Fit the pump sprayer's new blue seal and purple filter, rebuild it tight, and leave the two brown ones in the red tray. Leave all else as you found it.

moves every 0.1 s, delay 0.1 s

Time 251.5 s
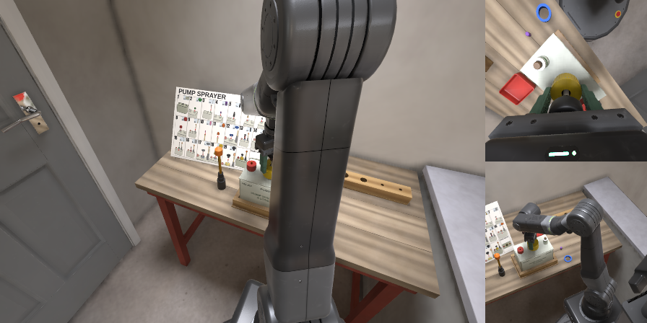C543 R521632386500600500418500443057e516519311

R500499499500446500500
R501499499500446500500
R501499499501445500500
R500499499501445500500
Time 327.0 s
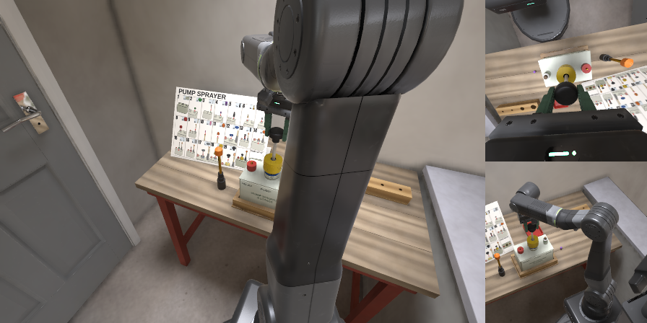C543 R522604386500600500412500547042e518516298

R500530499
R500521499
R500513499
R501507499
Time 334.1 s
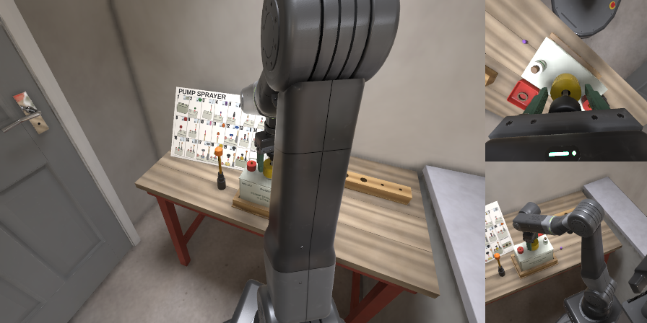C543 R522631385500600500407500464073e517519310

R501499500500496500500
R500499500500477500500
R500500499500456500500
R500500499500447500500
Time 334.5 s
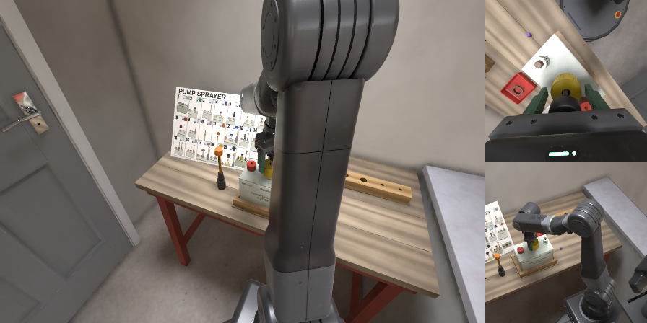C543 R521631385500600500418500443073e517519310

R501499499500446500500
R501499499500446500500
R500500499500445501500
R500500500500445501500
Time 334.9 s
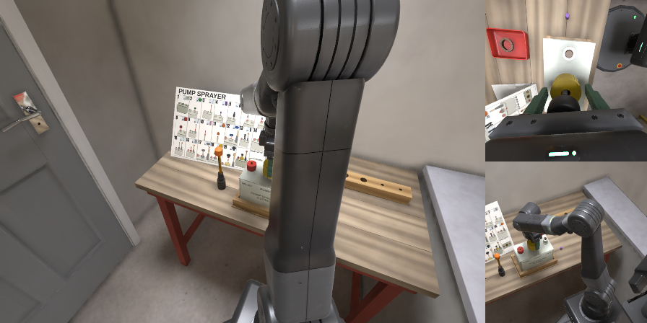C543 R522631385500600500487500401073e517519310

R500499500500446500500
R500499499500446500500
R500499499500445500500
R501500499500445500500
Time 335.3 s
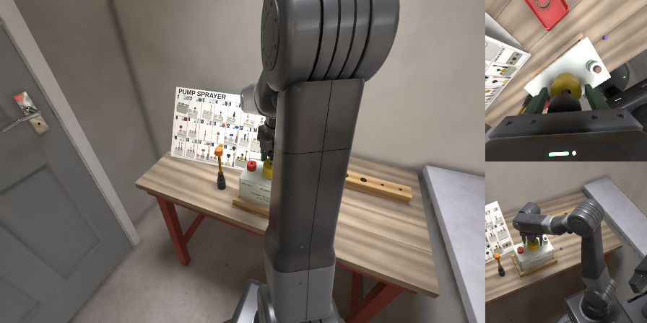C543 R521631385500600500565500424073e517519310

R501500499500446500500
R500500499500446500500
R500499499500445500500
R500499499500445500500
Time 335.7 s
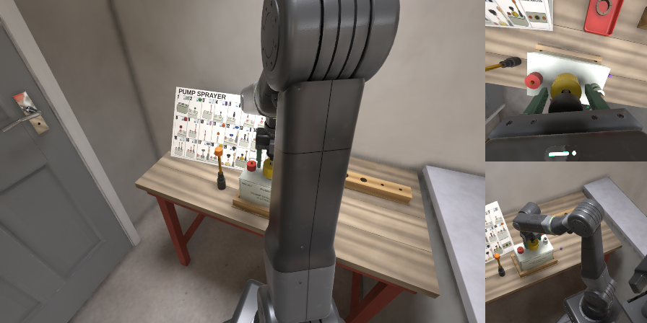C543 R521631385500600500600500498073e517519310

R501499500500446500500
R500500500500446500500
R500500499500445500500
R500500499500445500500
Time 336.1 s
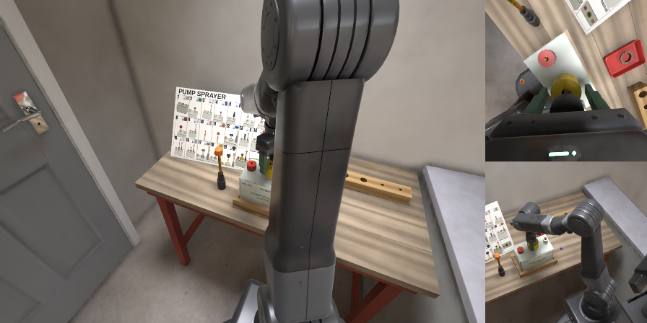C543 R521631385500600500569500573073e517519310

R501499499500446500500
R501499499500446500500
R500499499500445500500
R500500499500445500500
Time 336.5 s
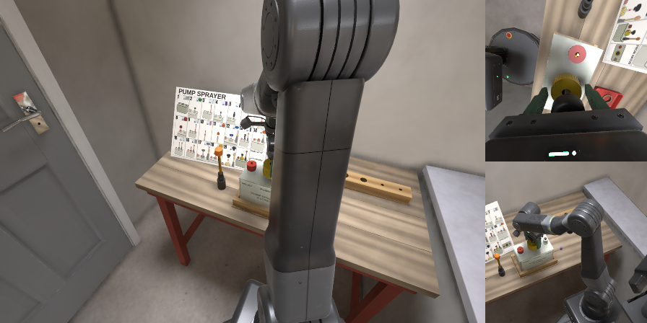C543 R522631385500600500492500600073e517519310

R500500499500446500500
R500499499500446501500
R500499500500445501500
R501500500500445500500
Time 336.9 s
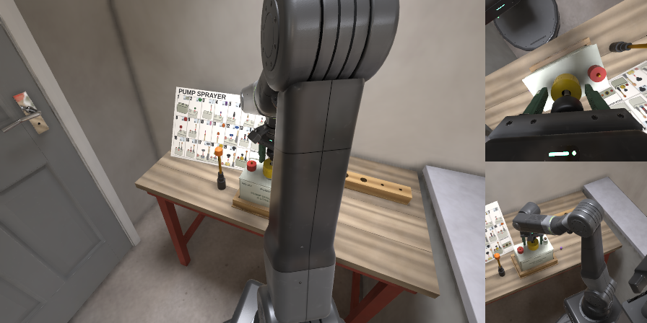C543 R521631385500600500421500561073e517519310

R501500499500449500500
R500499499500469500500
R500499499501490500500
hold
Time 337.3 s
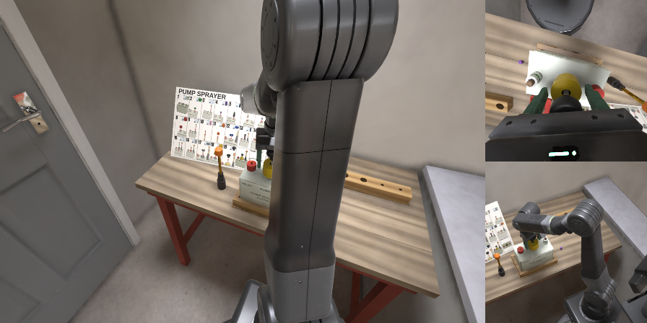C543 R522631385500600500400500506073e516519310

R500500499500500500460
R500500500500500500460
R501499500500500500460
R501499499
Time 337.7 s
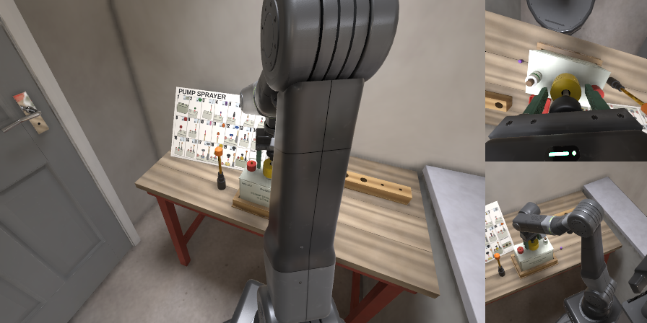C543 R521631385500600500400500506073e516519310

R500500499500500500460
R500500499500500500490
R500500499500504500490
R500500499500524500490
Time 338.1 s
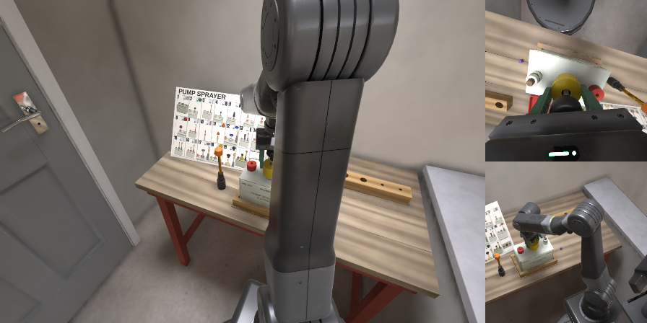C543 R522631385500600500400500506057e516519310

R500500499500544500500
R500500499500553500500
R500500499500554500500
R500500499500554500500
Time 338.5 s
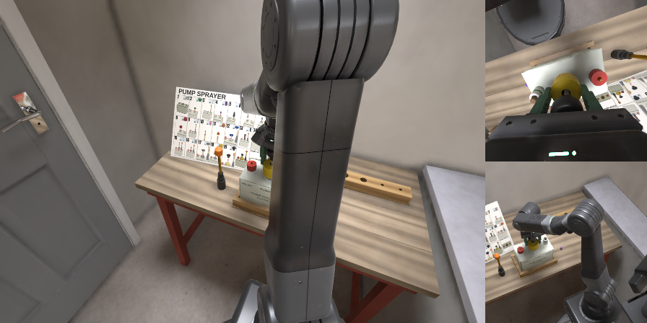C543 R522631385500600500425500566057e516519310

R500500499500555500500
R500500499500555500500
R500500499500555500500
R500500499500554500500
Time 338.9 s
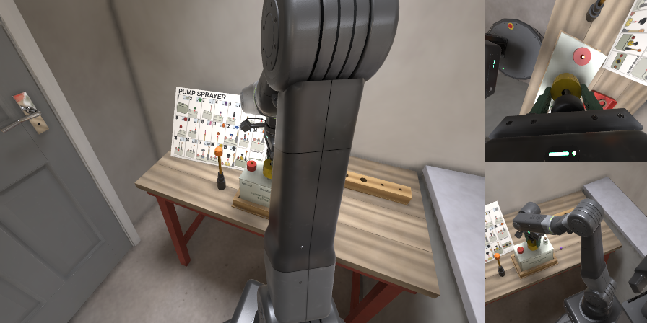C543 R522631385500600500499500600057e517519310

R500500499500554500500
R500500499500555500500
R500500499500555500500
R500500499500555499500
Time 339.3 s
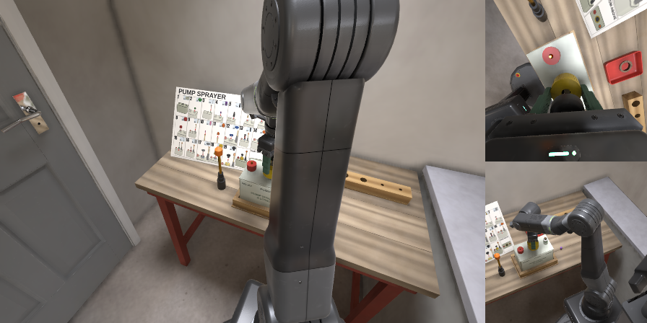C543 R522631385500600500573500568057e517519310

R500500499500555499500
R500500499500554500500
R500500499500554500500
R500500499500555499500
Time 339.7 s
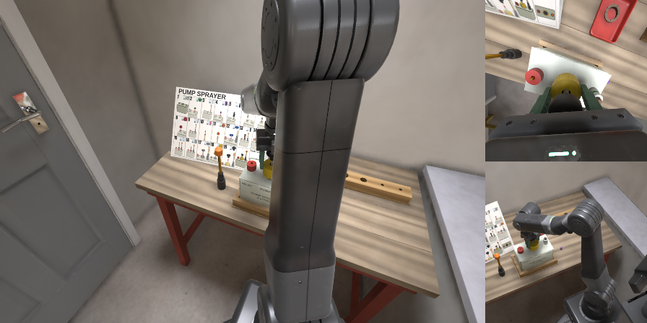C543 R522631385500600500600500491057e517519310

R500500499500555500500
R500500499500554500500
R500500499500554499500
R500500499500555500500
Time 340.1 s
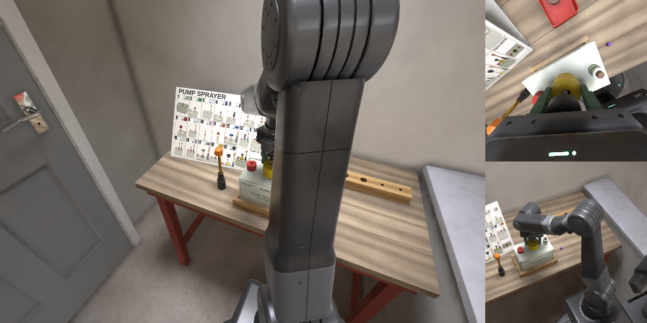C543 R522631385500600500560500420057e517519310

R500500499499555500500
R500500499499555500500
R500500499500555500500
R500500499500555500500
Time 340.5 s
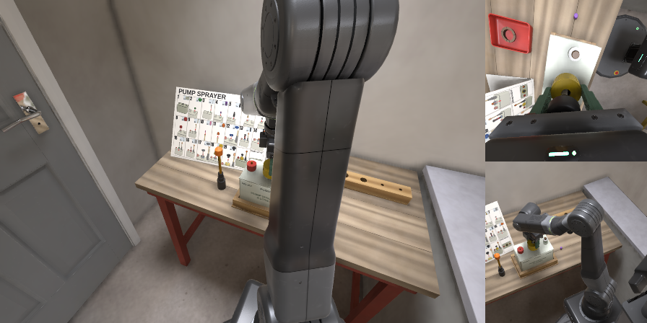C543 R522631385500600500481500402057e517519310

R500500499499554500500
R500500499500554500500
R500500499500551500500
R500500499500532500500
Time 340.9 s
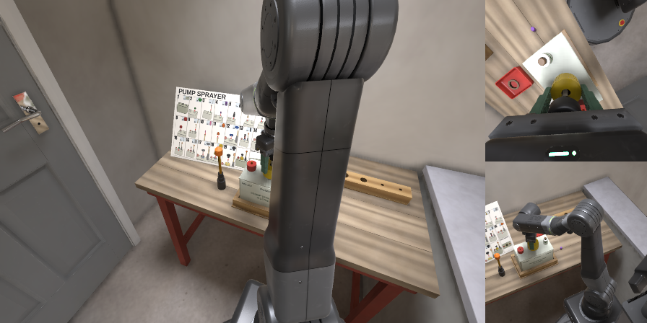C543 R522631385500600500415500448057e516519310

R500500499500511500500
hold
hold
R500500499500500500516
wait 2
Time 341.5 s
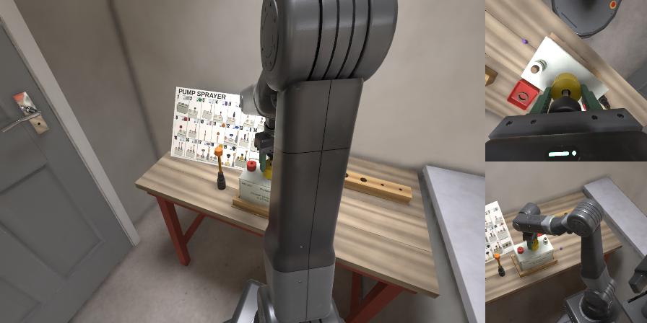C543 R522632385500600500406500465057e516519310

hold
hold
hold
R501499499500487501500
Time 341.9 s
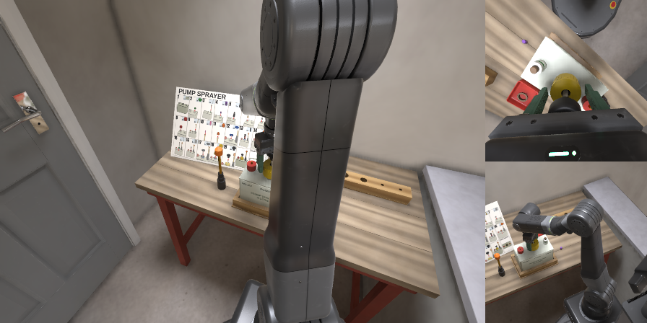C543 R521632385500600500406500465073e516519310

R501499499500465501500
R500499500500451500500
R500499500500446500500
R500500499500445500500
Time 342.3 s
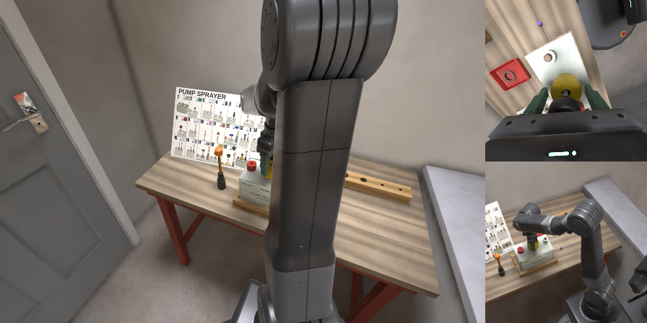C543 R521631385500600500439500421073e516519310

R501500499500446500500
R500499499500446500500
R500499499500445500500
R500500499500445500500
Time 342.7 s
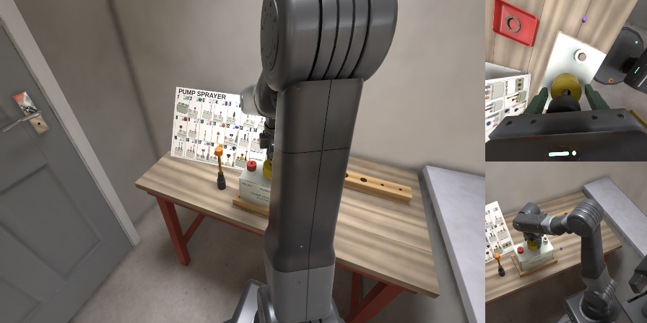C543 R521631385500600500518500402073e516519310

R501500499500445501500
R501500499500446501500
R500499500500446500500
R500499500500445500500
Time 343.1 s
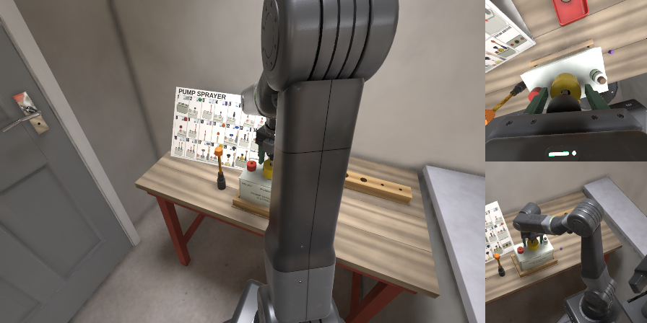C543 R522632385500600500585500448073e517519310

R500499499500445500500
R501500499500446500500
R500500499500446500500
R500500499500445500500
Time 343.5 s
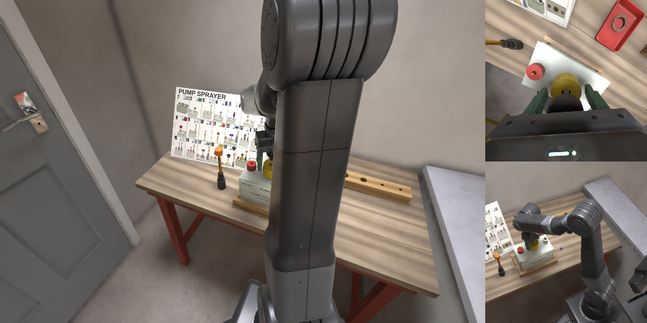C543 R522632385500600500596500528073e517519310

R500499499500445500500
R501499499500446500500
R501499500500446500500
R500500500500445500500
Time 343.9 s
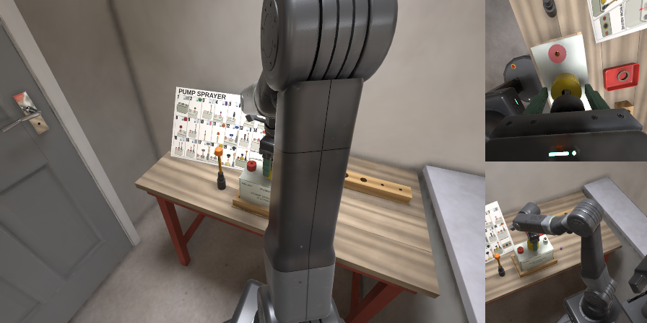C543 R522632385500600500543500590073e516519310

R500500499500445500500
R500500499500446500500
R500499499500446501500
R500499499500445501500
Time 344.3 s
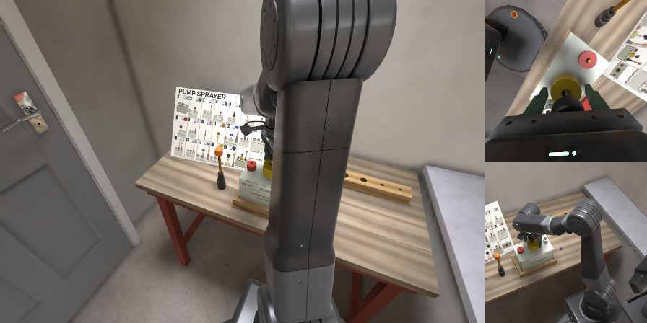C543 R521632385500600499462501592073e516519310

R501499499501445500500
R501500499501446500500
R500500499500446500500
R500499500500458500500
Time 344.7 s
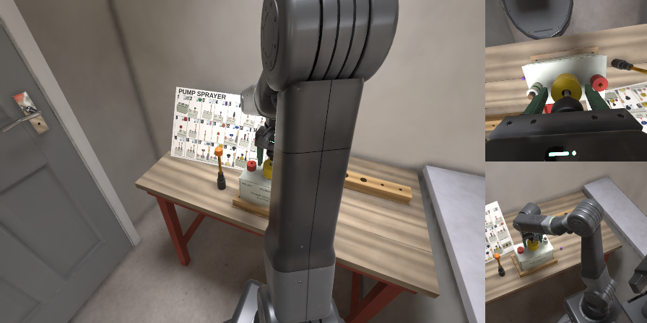C543 R522632385500600500406500533073e517519310

R500499500500480500500
hold
hold
R500500499500500500460
R500500499500500500460
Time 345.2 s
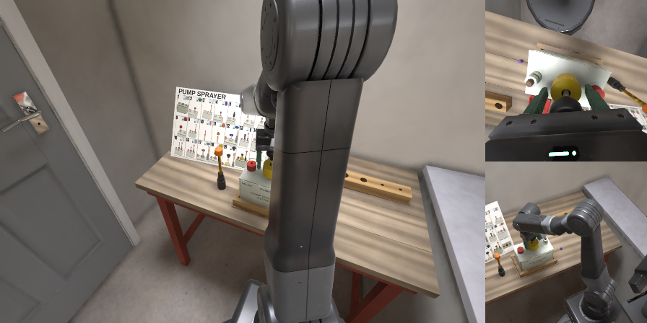C543 R522632385500600500400500506073e516519310

R501499499500500500460
R501499499500500500460
R500499499500500500490
R500499499500500500490
R500499499500513500490
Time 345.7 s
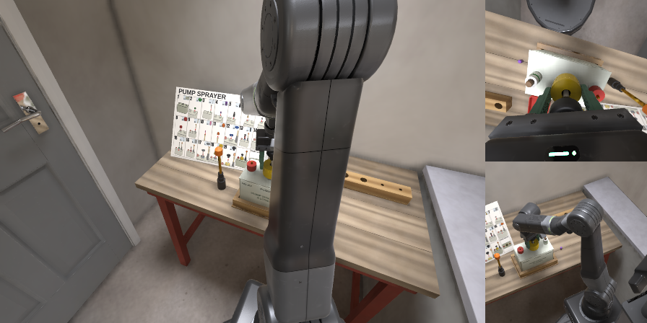C543 R522632385500600500400500505057e516519310

R500499499500535500500
R500499499500550500500
R500499499500554500500
R500499499500554500500
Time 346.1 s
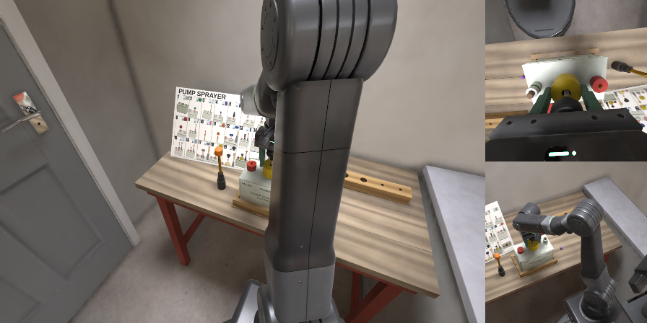C543 R522632385500600500413500549057e516519310

R500499499500555500500
R500499499500555500500
R500499499500554500500
R501499499500554500500
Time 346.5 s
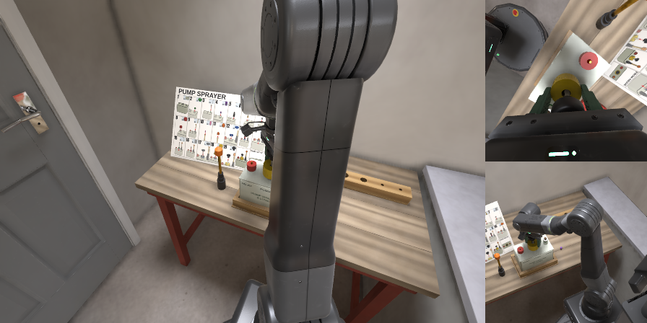C543 R521632385500600500478500598057e516519310

R501499499500555499500
R500499499500555499500
R500499499500555500500
R500499499500555500500
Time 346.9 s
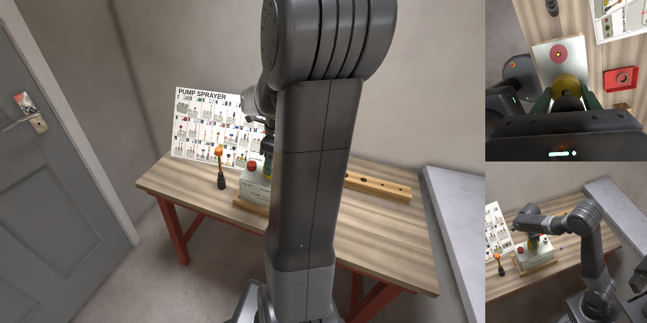C543 R522632385500600500558500582057e516519310

R500499499500554500500
R500499499500554500500
R500499499500555500500
R500499499500555500500
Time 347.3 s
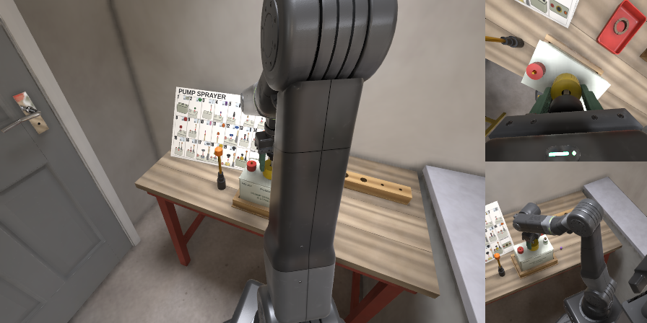C543 R522632385500600500599500512057e516519310

R500499499500555500500
R501499499500555500500
R501499499500554500500
R500499499500554500500
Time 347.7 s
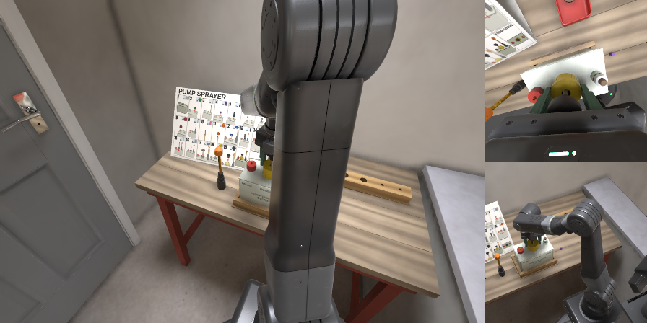C543 R522632385500600500575500434057e517519310

R500499499499555500500
R500499499499555500500
R500499499500555500500
R500499499500555500500
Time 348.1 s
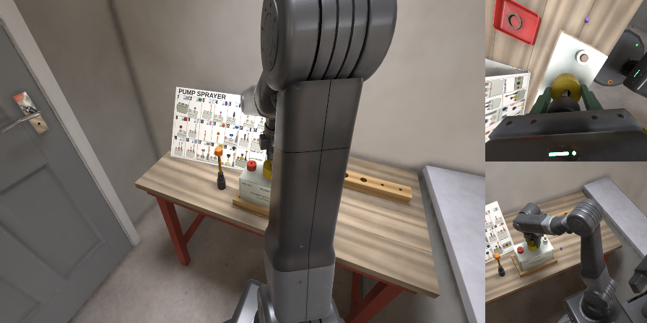C543 R522632385500600500502500400057e516519310

R500499499499554500500
R500499499499554500500
R500499498500555500500
R500499498500542500500
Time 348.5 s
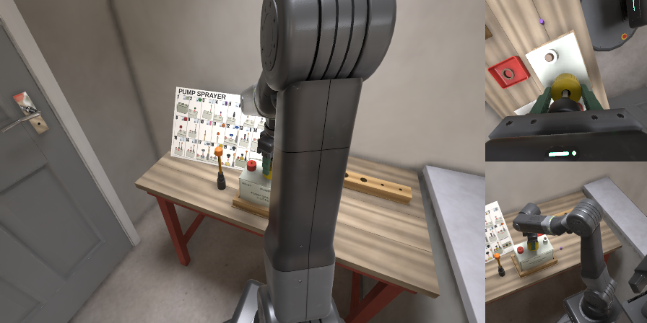C543 R522632385500600500427500432057e516519311

R500499499500520500500
hold
hold
hold
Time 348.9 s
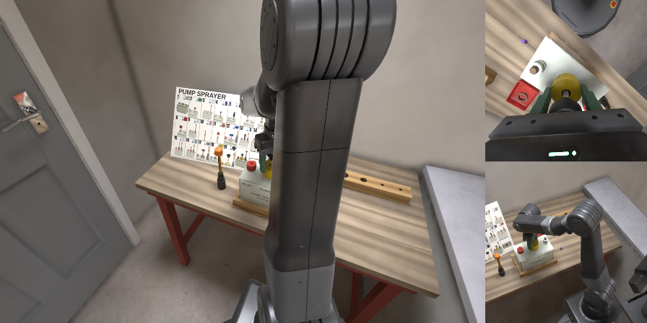C543 R521632385500600500406500465057e516519310

R501499499500500500516
hold
hold
hold
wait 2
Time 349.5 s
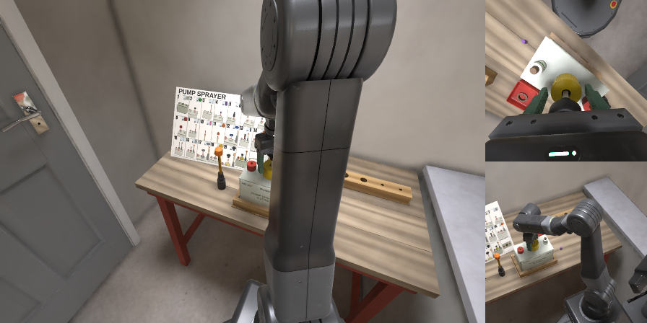C543 R522632385500600500406500465073e516519310

R500500499500496500500
R500500499500478500500
R500499500500458500500
R500499500500449500500
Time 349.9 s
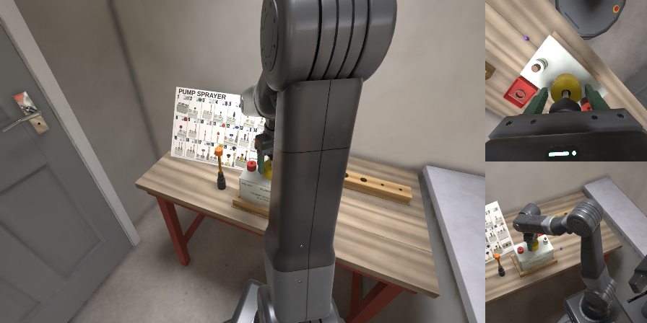C543 R522632385500600500413500451073e516519310

R500500499500447500500
R500500499499447500500
R500499499499447500500
R500499499500447501500
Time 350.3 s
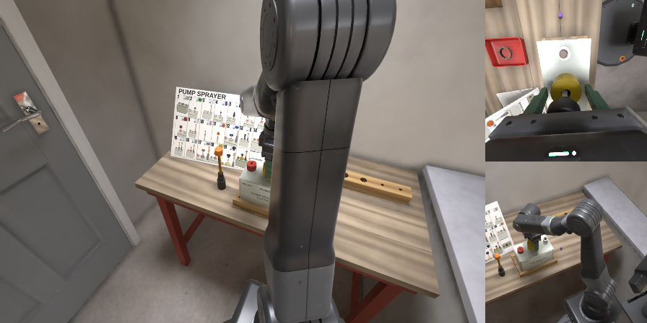C543 R522632385500600500474500403073e516519311

R501499499500448501500
R501500499500448500500
R500500500500447500500
R500499500500447500500
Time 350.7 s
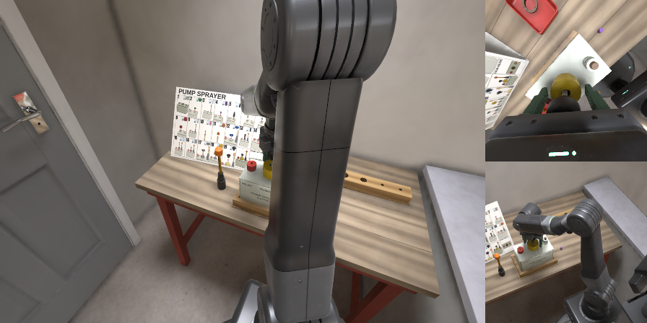C543 R522632385500600500552500414073e516519311

R500499499500447500500
R500500499500447500500
R501500499500451500500
R501499499500470500500
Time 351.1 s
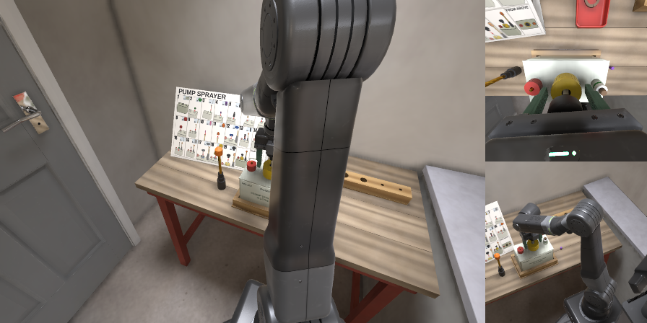C543 R521632385500600500598500479073e516519311

R500499499
R500500499500499500500
R500500500500500500460
R500499500500500500460
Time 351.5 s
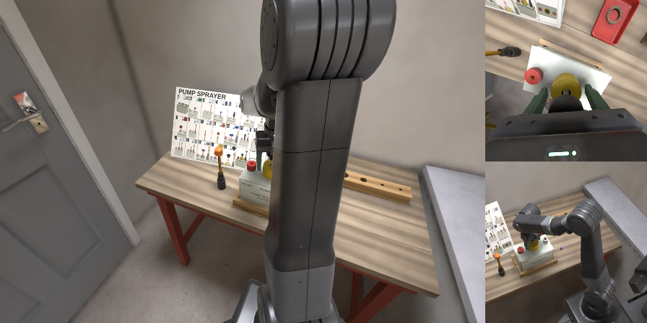C543 R522632385500600500600500505073e516519311

R500499499500500500460
R501500499500500500460
R501500499500500500490
R501500499500500500490
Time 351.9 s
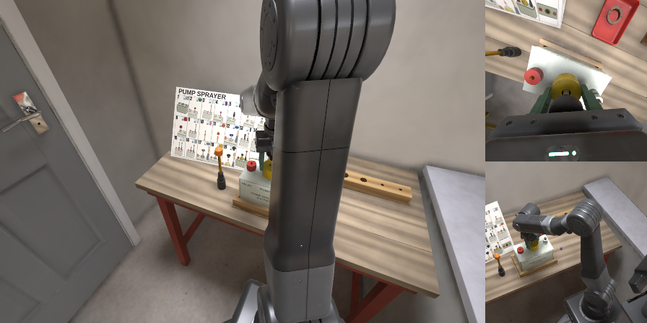C543 R521632385500600500600500506057e516519311

R501500499500504500490
R500500499500523500500
R500500499500544500500
R500500499500553500500
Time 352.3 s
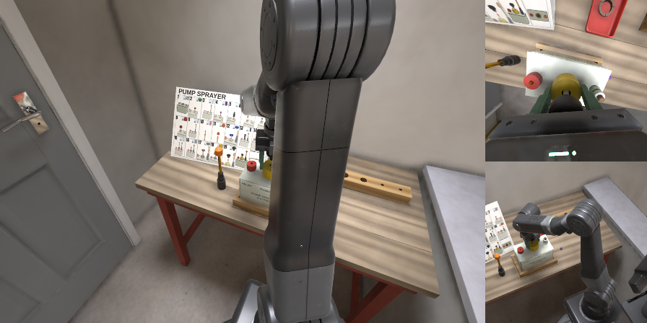C543 R522632385500600500598500481056e516519311

R500500499500554500500
R500500499500554500500
R500500499500554500500
R500500499500554500500
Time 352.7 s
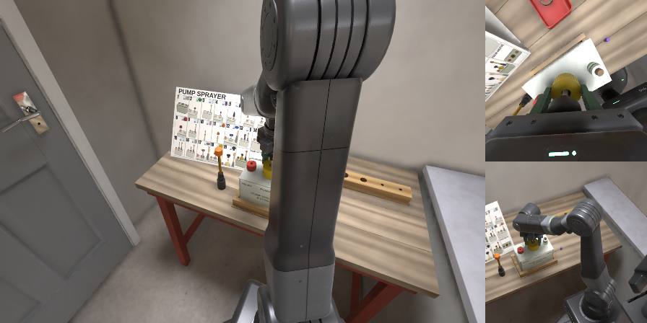C543 R521632385500600500553500415056e516519311

R500500499500554500500
R500500499500554500500
R500500499500554499500
R500500499500554499500
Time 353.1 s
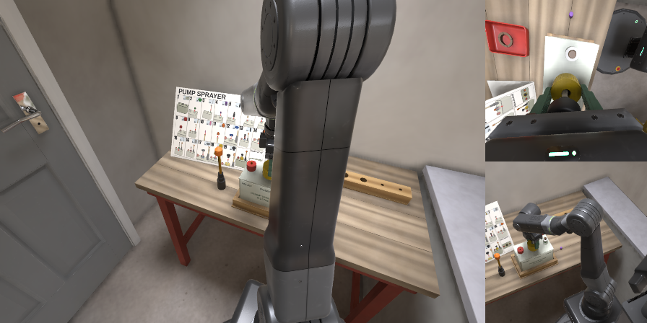C543 R522632385500600500473500404056e516519311

R500500499500551500500
R500500498500534500490
R501500498500513500490
R500500498500505500490
